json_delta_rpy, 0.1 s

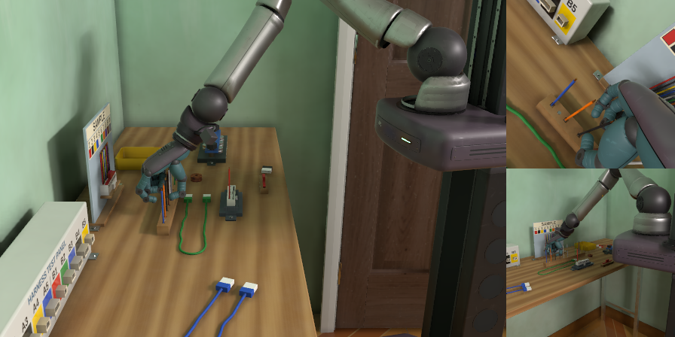R 617 -108 42, 0 0 -100, 100 9 0, 13, tips 18 27 106, 17 67 108, 6 43 74, -10 40 66, -21 39 59. Base. Camera 689 1033 548, -22 -91 -35, -97 23 1

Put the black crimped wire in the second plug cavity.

{"arm": {"position": {"x": -2.2, "y": -1.0, "z": -1.3}, "grip": 0.11, "thumb": {"thumb_x": 0.0, "thumb_y": 2.0, "thumb_z": 0.0}, "index": {"index_x": 0.9, "index_y": -3.3, "index_z": 0.1}}}
